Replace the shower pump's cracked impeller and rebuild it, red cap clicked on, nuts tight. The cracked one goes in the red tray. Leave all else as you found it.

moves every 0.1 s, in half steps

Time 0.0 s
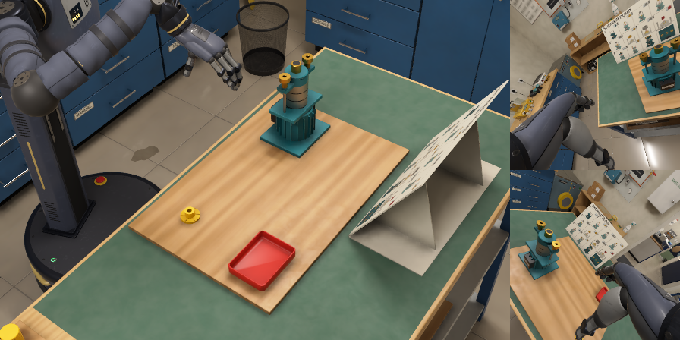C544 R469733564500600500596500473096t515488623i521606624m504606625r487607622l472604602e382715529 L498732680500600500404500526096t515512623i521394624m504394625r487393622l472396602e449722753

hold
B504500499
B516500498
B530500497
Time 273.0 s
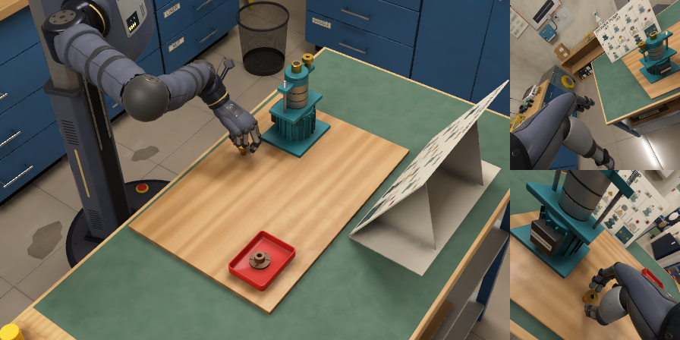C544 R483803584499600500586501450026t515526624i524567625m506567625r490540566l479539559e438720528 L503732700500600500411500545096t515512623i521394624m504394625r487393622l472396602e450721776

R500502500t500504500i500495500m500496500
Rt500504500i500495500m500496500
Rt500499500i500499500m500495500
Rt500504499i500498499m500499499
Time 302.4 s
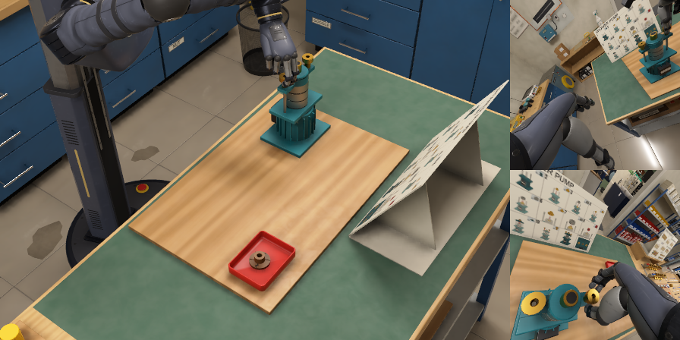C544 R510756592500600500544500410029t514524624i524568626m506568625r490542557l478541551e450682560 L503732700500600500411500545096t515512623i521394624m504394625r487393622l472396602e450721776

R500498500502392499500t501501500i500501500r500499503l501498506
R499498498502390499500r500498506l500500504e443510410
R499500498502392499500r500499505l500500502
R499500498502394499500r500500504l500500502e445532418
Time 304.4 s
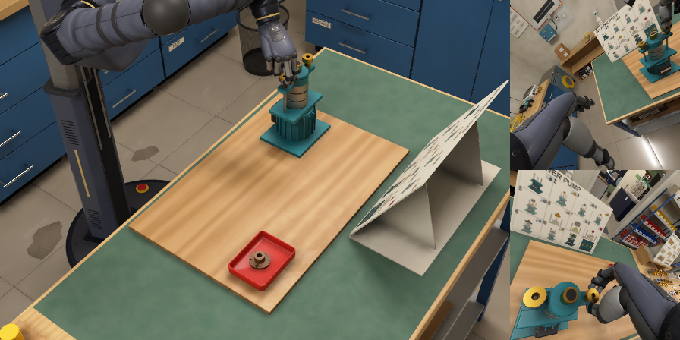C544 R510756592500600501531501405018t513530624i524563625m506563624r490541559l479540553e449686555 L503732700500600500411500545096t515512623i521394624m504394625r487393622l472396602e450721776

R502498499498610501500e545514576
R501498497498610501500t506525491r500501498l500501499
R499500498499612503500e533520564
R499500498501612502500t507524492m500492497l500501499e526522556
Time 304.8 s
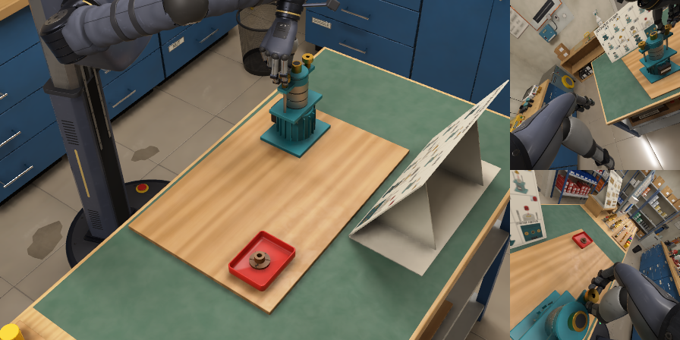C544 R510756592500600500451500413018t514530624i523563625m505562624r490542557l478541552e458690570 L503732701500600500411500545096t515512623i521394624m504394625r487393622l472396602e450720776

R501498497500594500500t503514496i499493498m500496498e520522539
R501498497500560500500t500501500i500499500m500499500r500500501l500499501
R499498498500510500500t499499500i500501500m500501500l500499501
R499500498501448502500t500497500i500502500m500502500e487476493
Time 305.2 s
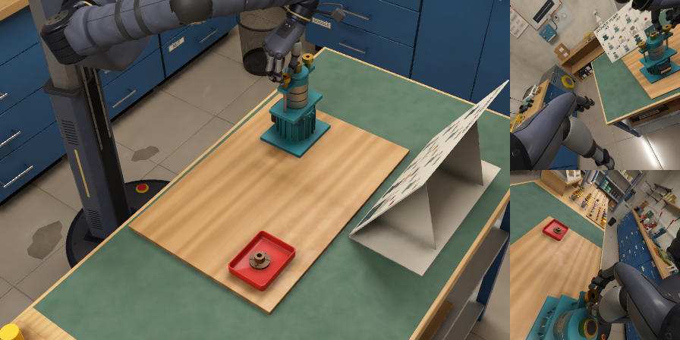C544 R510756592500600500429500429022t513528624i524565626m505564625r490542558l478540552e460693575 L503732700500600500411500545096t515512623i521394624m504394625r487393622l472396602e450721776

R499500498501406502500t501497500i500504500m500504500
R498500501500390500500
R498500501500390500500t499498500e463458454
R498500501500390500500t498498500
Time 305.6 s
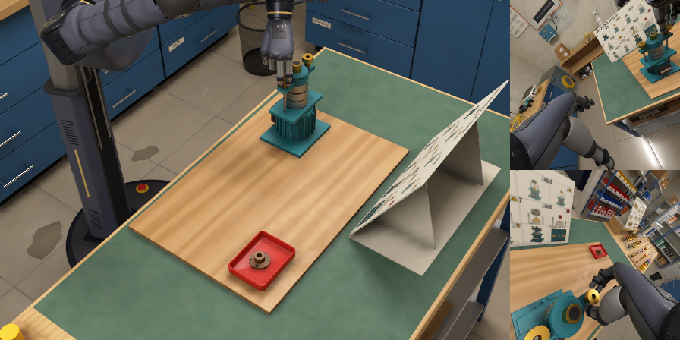C544 R510756592500600500503500400028t514525624i524568626m505567625r490542558l478540552e454684568 L503732700500600500411500545096t515512623i521394624m504394625r487393622l472396602e450721776

R498500501500390500500
R500500500501390502500t501500500r500500502l501500502e450484424
R499498498501392502500m501501500r500500504l501499504
R497498499502392499500r500499504l500499503e443508410
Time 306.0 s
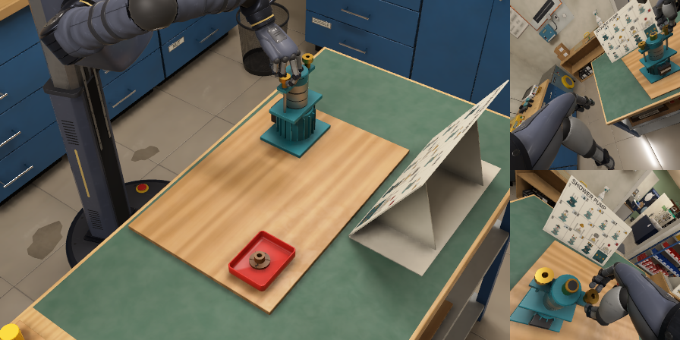C544 R510756592499600499576500435029t514524624i524569626m506568625r490542561l479539555e444681552 L503732700500600500411500545096t515512623i521394624m504394625r487393622l472396602e450721776

R500500500502392499500r499500503
R499500498502394499500l500500502e445534418
R501500497502400499500r500500502
R502500499502412499500r500500502
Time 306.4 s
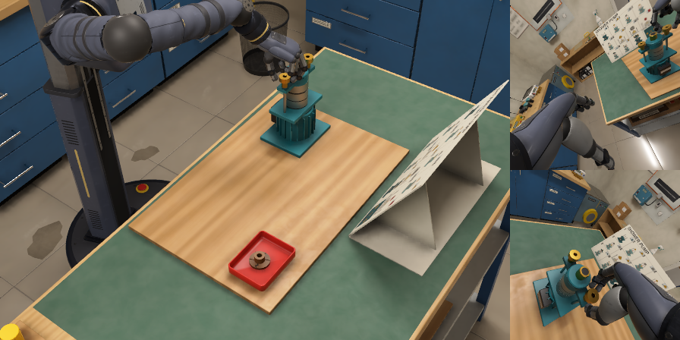C544 R510756592500600499600500508029t514524624i524569626m506568625r490541564l478539557e432687534 L503732700500600500411500545096t515512623i521394624m504394625r487393622l472396602e450721776

R502500499503422501500r500500502l501500502
R502500499503436501500t501505500i500494499m500495500r500499502e488536472
R501502497502456499500i500494500
R502502499500476500500t500505500m500495500l500500501
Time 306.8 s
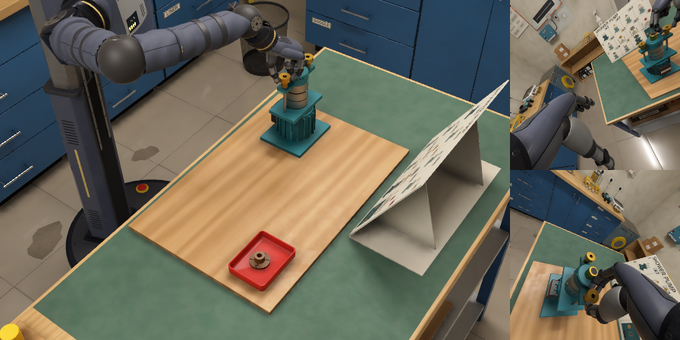C544 R510756592500600500588500548022t516527625i524564626m506565625r490540566l479539559e429695528 L503732700500600500411500545096t515512623i521394624m504394625r487393622l472396602e450721776

R502500499500490500500t500504499i500499499m500499499
Rt500514496i499494498m500495498r500500498l500500498
Rt501524492i498490496m499491496r500500497
R500500500t502526490i498488496m499489495r500500497l501500497
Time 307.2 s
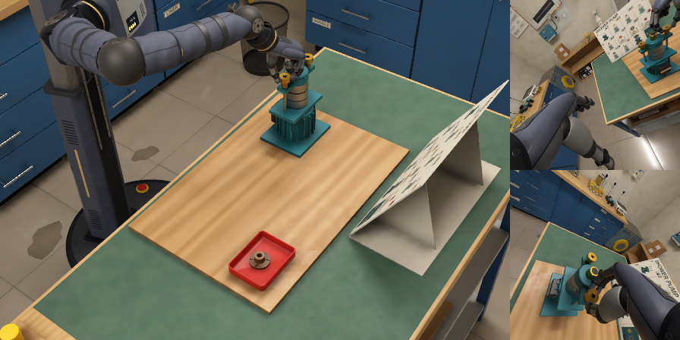C544 R510756592500600500587500550019t516529624i523563625m506564625r490540564l479539558e430696528 L503732700500600500411500545096t515512623i521394624m504394625r487393622l472396602e450721776

R500500500500514500500t501526491i498487496m499488496r500500497l501501497
R502500499500544500500r500500497
R502500499500568500500m500488495r500500497l500501498
R502500499500582500500r500500497l500500498e525490523
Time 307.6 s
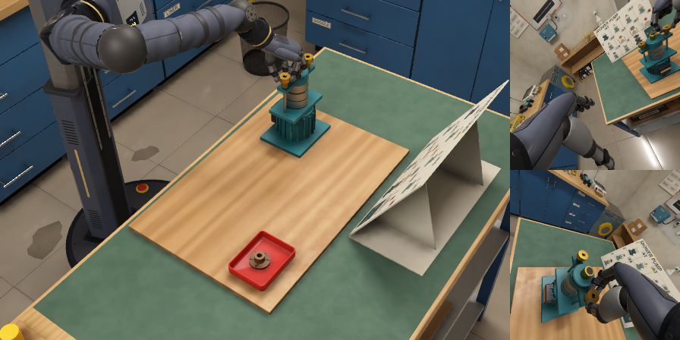C544 R510756592500600500599500516019t515529624i523563625m506563625r490540560l479540554e430691530 L503732701500600500411500545096t515512623i521394624m504394625r487393622l472396602e450721776

R501500497501594502500
R501500497500604500500t502525491m500489495r500501497l500501498
R502500499498608501500
R502500499498610501500
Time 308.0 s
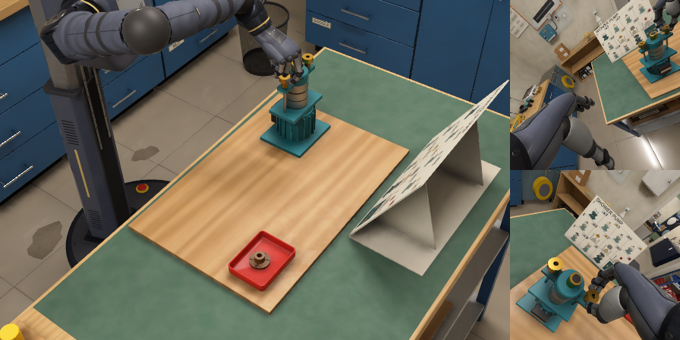C544 R510756592500600500581500442019t515529624i523562625m506563625r490541557l478541552e441688541 L503732701500600500411500545096t515512623i521394624m504394625r487393622l472396602e450720776

R501500497500612500500t502524492i499490497r500501499l500501499e558486587
R499500498500612500500e551486591
R499500498498610501500t502523492m499490496r500501499
R499500498501610502500t502522492i498491497r499501499e545516574
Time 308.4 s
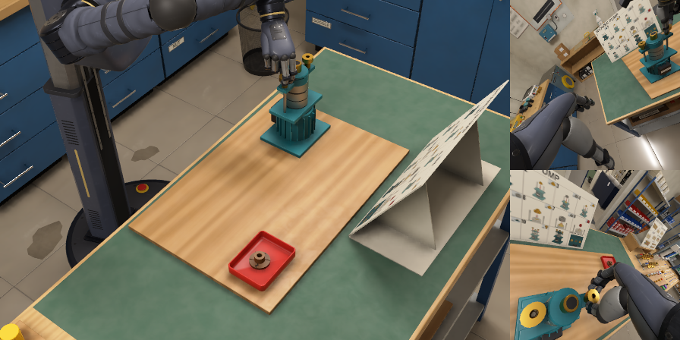C544 R510756592500600500511500401019t514529624i524562625m506564625r490542556l478542551e452687560 L503732701500600500411500545096t515512623i521394624m504394625r487393622l472396602e450721776

R499500498501610502500t503521493i498492497m499491496
R499500498501610502500t503520493e532520562
R497500499500610500500t503521493e526520554
R497500499500592500500t501512497i499495499m500495498e519520537
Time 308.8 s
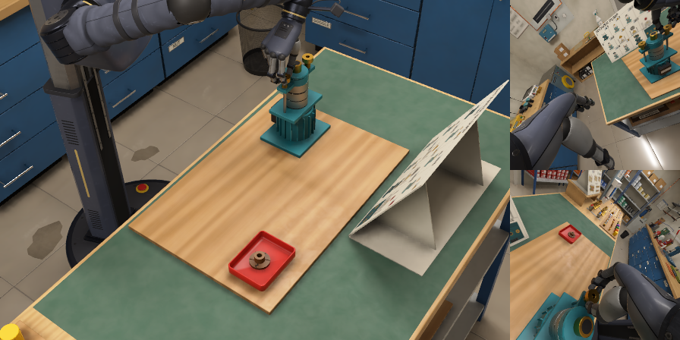C544 R510756592500600500434500425019t514529624i524562625m506564625r490542556l478542551e459692573 L503732700500600500411500545096t515512623i521394624m504394625r487393622l472396602e450721776

R497500499500558500500t500501500i500499500m500499500
R497500499500510500500t500499500i500501500m500501500
R500500500500454500500t500498500i500502500m500502500
R500500500500416500500t500497500i500504500m500504500e480464483
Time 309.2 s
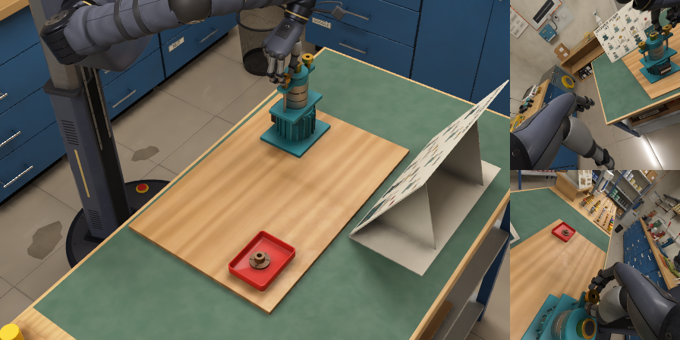C544 R510756592500600500440500420023t515527624i524564625m506566625r490542556l478542551e460692574 L503732700500600500411500545096t515512623i521394624m504394625r487393622l472396602e450721776

R498500501500404500500
R498500501500402500500t498497500
R496500502500402500500t496496500e466466455
R497500499500404500500t497497500
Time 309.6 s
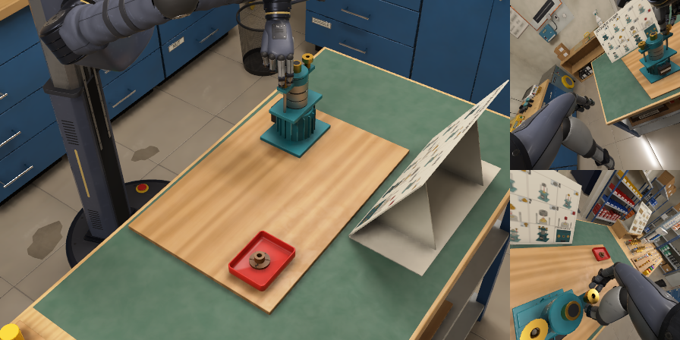C544 R510756592500600500509500400029t514524624i524567625m506568625r490542556l478542551e454684567 L503732700500600500411500545096t515512623i521394624m504394625r487393622l472396602e450721776

R499500498500404500500t500499500i500501500r500500503l501498502e458476440
R500500500502404499500t501501500r500499504l500499503
R500498500502404499500i500501500r500498507l501498506
R500498500500406500500i500501500r500500504e452506424
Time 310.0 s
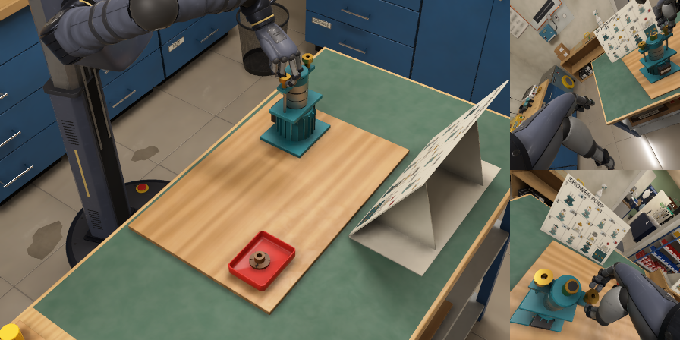C544 R510756592499600500573500432029t514524624i524568625m506568625r490541562l478540556e444681552 L503732700500600500411500545096t515512623i521394624m504394625r487393622l472396602e450721776

R499500498500406500500r500500503l500500503
R500500500502404499500r500500502l500500502e447524424
R500500500502404499500r500500502
R501498497502420499500t500505500i500495500m501496500r500499502l501499502
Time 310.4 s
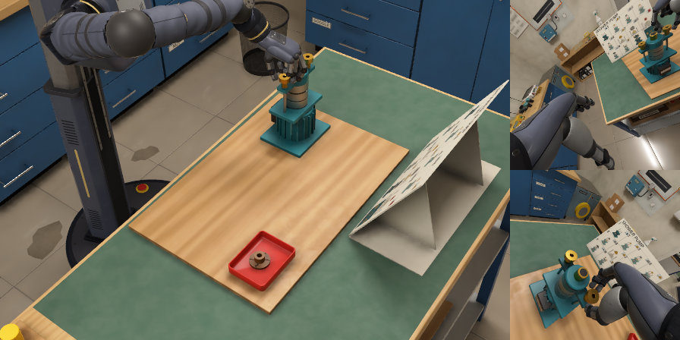C544 R510756592500600499600500496029t515525624i524568625m506568625r490541565l478539559e434686536 L503732700500600500411500545096t515512623i521394624m504394625r487393622l472396602e450721776

R501500497502448499500r500499502
R502500499502492499500i500495500m500495500e496514488
R501502502501546502500t501503499i500498499m500499499e522500516
R501502502501584502500t502514496i499494498m499495498r500500498l500501498
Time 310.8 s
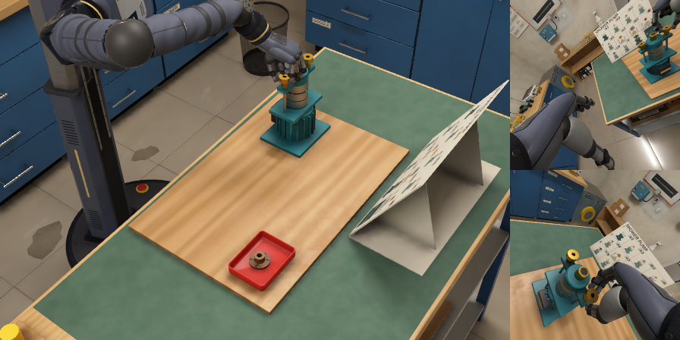C544 R510756592499600500599501488022t514527624i524564625m506565625r490540566l479539560e433690533 L503732700500600500411500545096t515512623i521394624m504394625r487393622l472396602e450721776

R501500502500596500500t503523492i498490496m499491496r500500497l501500497
R502500499499598498500t504526491i498489497m499489496l501500497e552472575
R502498499497598499500i498488496m500489495r500500497l501501497
R502498499498598501500r500500497l501500497e551488582
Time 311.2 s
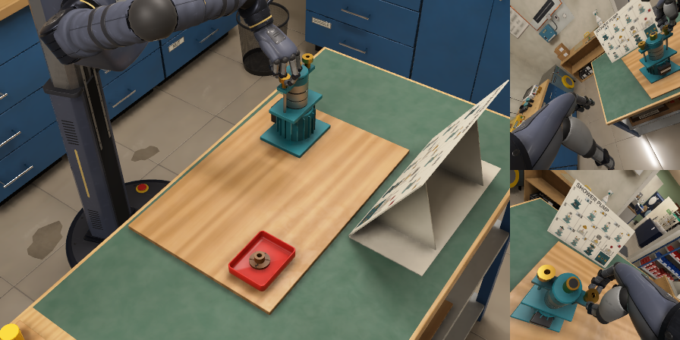C544 R510756592500600500566500425019t514529624i524563625m506564624r490540562l479540556e444685548 L503732701500600500411500545096t515512623i521394624m504394625r487393622l472396602e450721776

R504500498500598500500t504525491r500500497l500500498
R501498497498598501500r500500497l500500498
R501498497498598501500e539506572
R501498497498598501500t506526491i498490497r500501497l500501498
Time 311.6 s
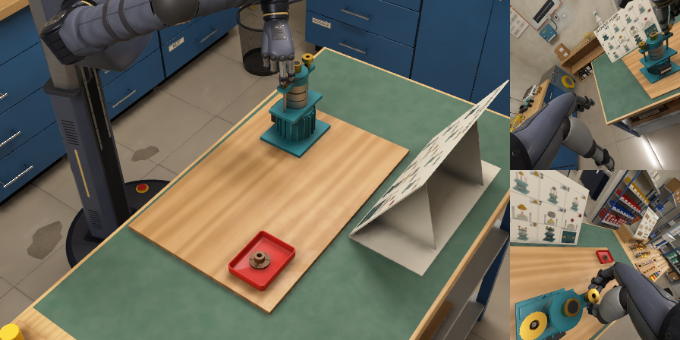C544 R510756592500600500499500400019t512529624i524562624m506564624r490540559l479540553e453686563 L503732700500600500411500545096t515512623i521394624m504394625r487393622l472396602e450721776

R499498498498596501500e532522553
R499498498500596500500
R499498498500596500500t508523492i498491497m499489496r500501499l500501499e525532536
R499498498500582500500t508521493
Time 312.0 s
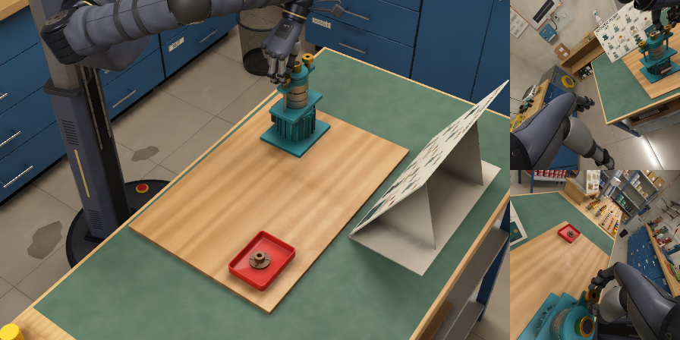C544 R510756592500600500434500425018t511530624i524562625m506565625r490541557l478541552e460692573 L503732700500600500411500545096t515512623i521394624m504394625r487393622l472396602e450721776

R497498499500554500500t508517495i498493498m500491497r500501499l500501499e511514517
R497498499500528500500t509519493i498492497m500490496r500501499
Rt509522492i498491497m500489495
Rt510525491i498489496m500487495r499501499
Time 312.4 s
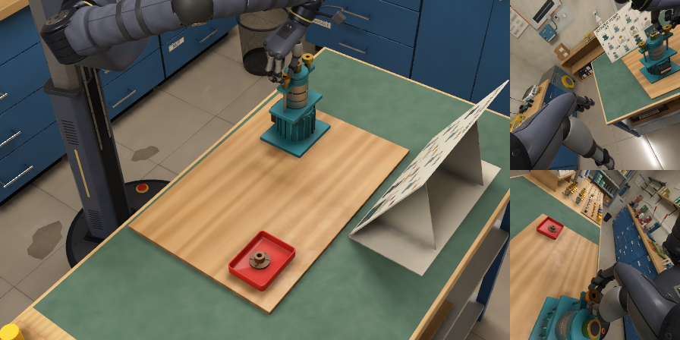C544 R510756592500600500421500438018t512530623i524562625m506564625r490542556l478542551e461694575 L503732700500600500411500545096t515512623i521394624m504394625r487393622l472396602e450721776

hold
hold
R497498499500492500500t505514496i498494498m500493497
R497498499500476500500t500501500i500499500m500499500
R499498498500446500500t499499500i500501500m500501500
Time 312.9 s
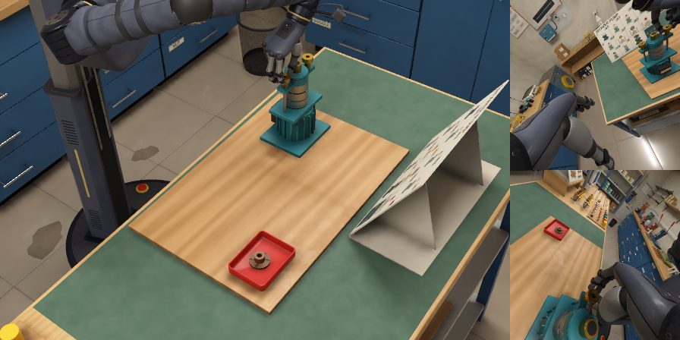C544 R510756592500600500431500428020t513528624i525563625m506565625r489543556l478542551e460693575 L503732700500600500411500545096t515512623i521394624m504394625r487393622l472396602e450721776

R499500498500418500500t499498500i500503500m500503500e478462484
R498500501500406500500t499498500i500503500m500503500
R496500502500402500500t498498499i500503500m500502500
R496502502500400500500t495498499e465466453
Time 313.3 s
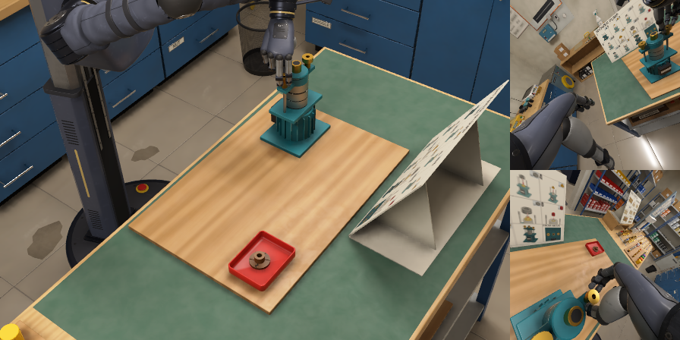C544 R510756592500600500494500400026t513526624i525566625m506568625r489543556l478542551e455685569 L503732701500600500411500545096t515512623i521394624m504394625r487393622l472396602e450721776

R497502499500402500500
R497500499500402500500t500499500i500501500r500499502l500499501e463498424
R500498500500408500500t503498501i499498501m500497500r501498510l501497509
R502500499502434499500i499497500m500496500
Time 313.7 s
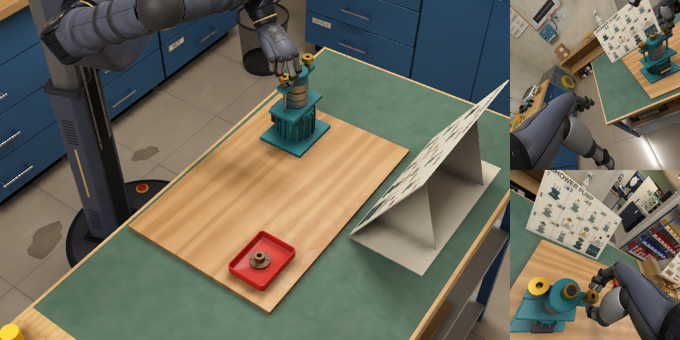C544 R510756592500600500560500420027t513524624i524566625m506566625r490540562l478539556e447683554 L503732700500600500411500545096t515512623i521394624m504394625r487393622l472396602e450721776

R500500500502472499500t503499501i499496500m500496500r500499507l501499506
R498500501500530500500t502504500i500499500m500499500
R501500502500580500500t502513498i499495499m500497499r500500499l500501498
R502500504500604500500t502522494i498490497m500492497r500500497l501500497e546512573
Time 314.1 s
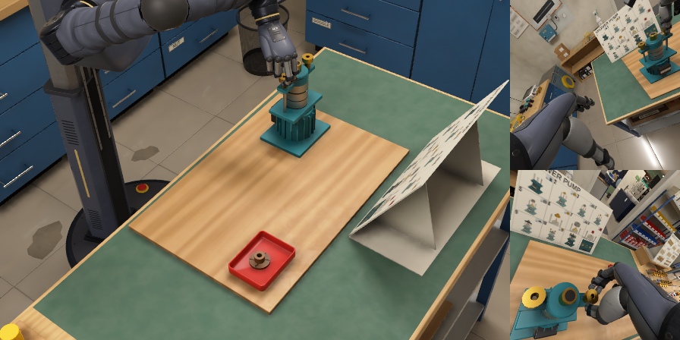C544 R510756592500600500532500405021t513527624i524563625m506563625r490540565l479539558e449684556 L503732700500600500411500545096t515512623i521394624m504394625r487393622l472396602e450721776

R503500501500610500500t503527491i498488496m500489495l501500497
R502500499498612501500t506525492i498488496r500500497l501500497
R499500498500610500500t509525492i498487496m499487495r500500497e536534553
R499500498501598502500t511525491r500500497l500500498e525520548
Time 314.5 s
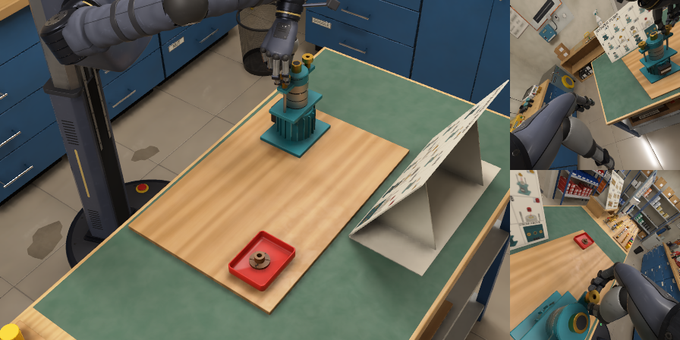C544 R511756592501600500454501411018t510529624i524559624m506564625r490540561l479539555e458690570 L503732700500600500411500545096t515512623i521394624m504394625r487393622l472396602e450721776

R496500502501584502500i498490497m499485494r500500497l500500498
R495498503498564501500e514520522
R495498503500542500500t512522493i498492497r500501497l500501498
R495500503500522500500t513520494i498493497m499488495
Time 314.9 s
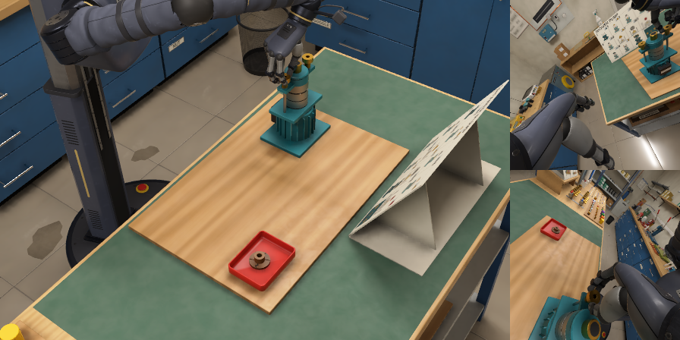C544 R511756592500600500422500437017t508530623i525559625m507565625r490540558l479540552e461694575 L503732700500600500411500545096t515512623i521394624m504394625r487393622l472396602e450721776

Rt514518495i498494498m499489496
Rt515515496i498496499m499490496r499501499l500501499
Rt514513497i498497499m500491497
Rt509509498i498497499m500493498r500501499
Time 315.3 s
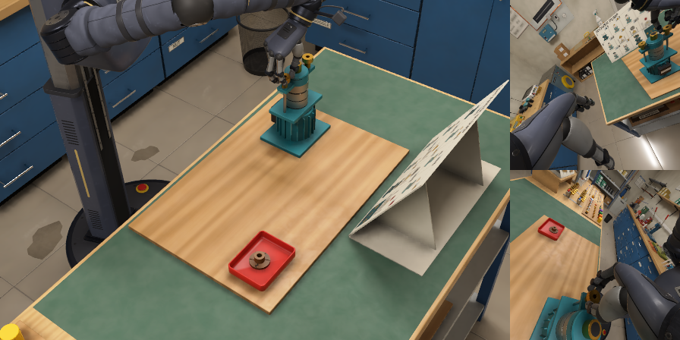C544 R511756591500600499422500438016t519531624i524559625m506565625r490541557l478541551e461694575 L503732700500600500411500545096t515512623i521394624m504394625r487393622l472396602e450721776

R495500503503492501500t498504499i499499499m500498499r501500500
R496498505503478501500t490498500i501501500m500501500l500499501
R496498505500446500500t490497500i501503500m500503500e487472493
R496500505500414500500t492497499i500504500m500504500
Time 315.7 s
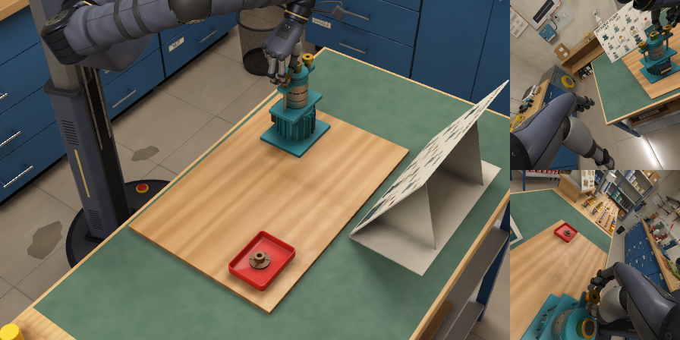C544 R511756592500600500443500418022t512528624i525562625m506567626r491541557l478540552e460691574 L503732700500600500411500545096t515512623i521394624m504394625r487393622l472396602e450721776

R496500502500400500500t496496499i500504500m500504500
R496500502500396500500m500502500e467460461
R499500498500396500500
R499498498500398500500t502500501i499503501m500499500r499499502l501500502
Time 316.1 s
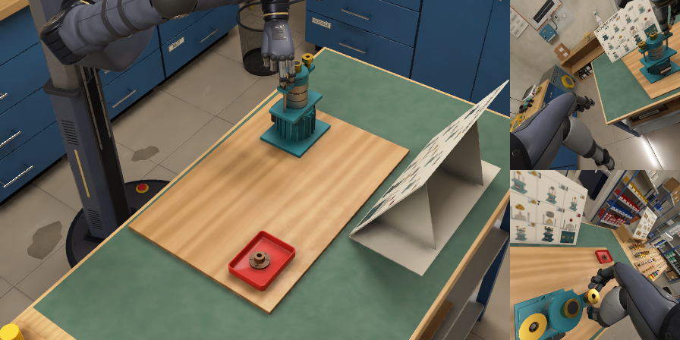C544 R510756592500600500517500401029t510524623i525565625m506570626r491541557l478540552e453683565 L503732700500600500411500545096t515512623i521394624m504394625r487393622l472396602e450721776

R500498500500400500500t504501501r499499506e456480435
R500500500500400500500t504501501i499503501l501499505
R497500499502400499500t503501500i499502500e448500421
R499494498502404499500r500500502l500500503
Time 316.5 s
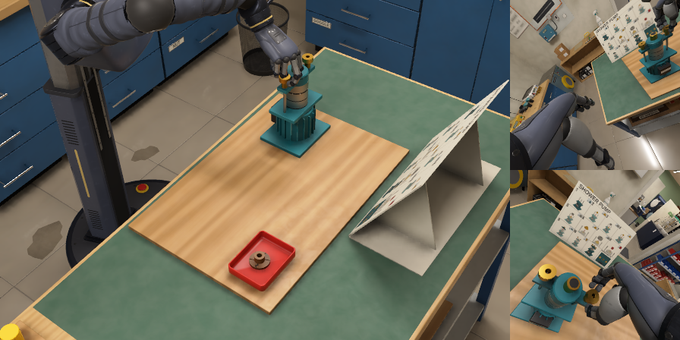C544 R510756592500600500580500440029t514525624i524569626m506569626r490540563l479539557e443681550 L503732700500600500411500545096t515512623i521394624m504394625r487393622l472396602e450721776

R499474498502430499500t501500500r500500502l500500502
R500456500502458499500r500500502l500500502
R506454508500470500500r500500502
R513462516500474500500e489492497
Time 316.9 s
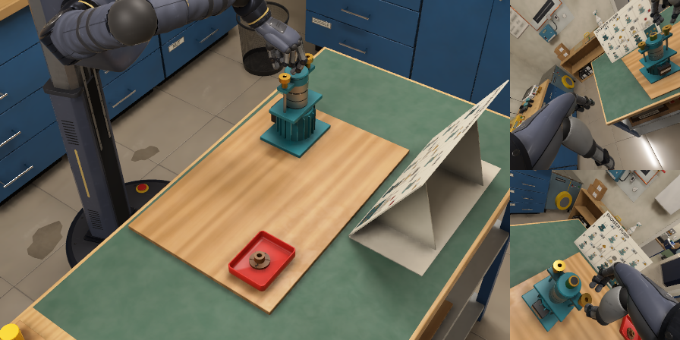C544 R511747593500600500596500470029t514525624i523569625m506569626r490540565l479539559e435682541 L503732700500600500411500545096t515512623i521394624m504394625r487393622l472396602e450721776

R521480528500474500500r500500501e505496506
R531494538500472500500e522506516
R536500549500470500500e531514520
R540500551502468499500e532516524
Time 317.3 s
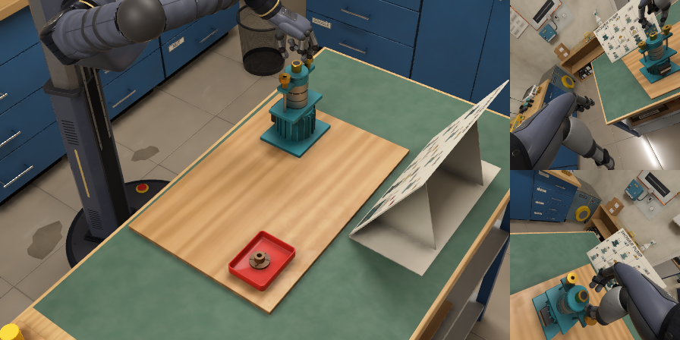C544 R518746602500600499600500492029t514525624i523569625m506569626r490540566l479539559e439683544 L503732700500600500411500545096t515512623i521394624m504394625r487393622l472396602e450721776

R538500552502468499500
R536502549502470499500
R527508536500478500500
R515514521500486500500
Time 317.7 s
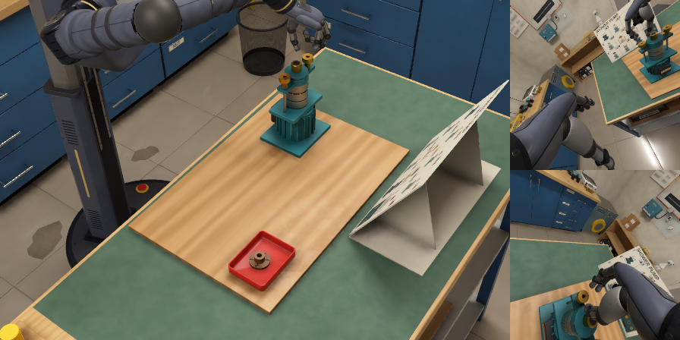C544 R525747611499600499599501512029t514525624i523569625m506569626r490540566l479539559e446687549 L503732700500600500411500545096t515512623i521394624m504394625r487393622l472396602e450721776

R507512510
R501508502
hold
hold
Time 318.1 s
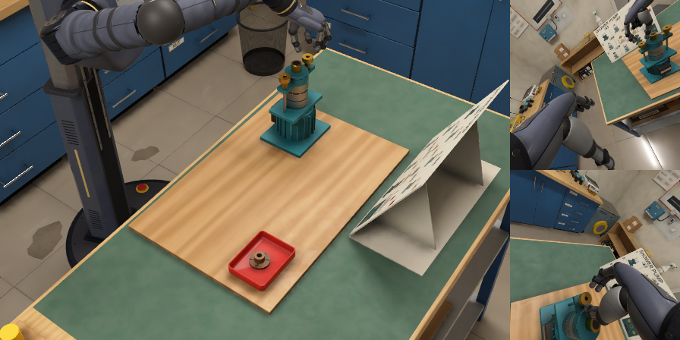C544 R525748612500600500599500513029t514525624i523569625m506569626r490540566l479539559e447688549 L503732700500600500411500545096t515512623i521394624m504394625r487393622l472396602e450721776

hold
R502514499
R500528500
R500532500
